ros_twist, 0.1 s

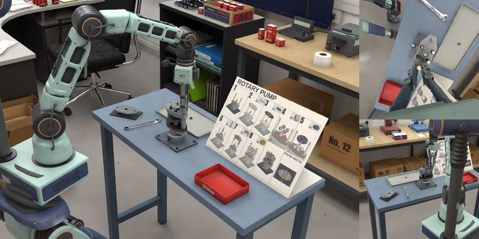R 461 -253 172, 0 1 -100, 91 41 0, 12. Base. Camera -782 -1147 981, 70 52 -49, 60 -80 2

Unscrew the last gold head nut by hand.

twist: {linear: {x: 0.009, y: -0.008, z: 0.002}, angular: {x: 0.00, y: 0.00, z: -0.44}}
gripper: {position: 0.027}
cmd_vel: {linear: {x: 0.000, y: 0.000}, angular: {z: 0.00}}
